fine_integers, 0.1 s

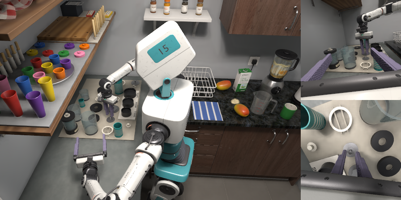R 478 -151 64, 0 0 -100, 98 -19 -1, 30. L 423 172 188, 47 -88 0, -88 -47 0, 128. Base. Camera -104 815 1105, 22 -74 -64, -96 -29 1
47782,-15124,6416,-24184,-19954,13,2972,42252,17178,18779,15572,-9402,15615,12800,0,0,0

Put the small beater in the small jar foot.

47673,-15146,5716,-24359,-19920,-62,2972,42245,17182,18787,15570,-9402,15618,12800,-9,6,-3
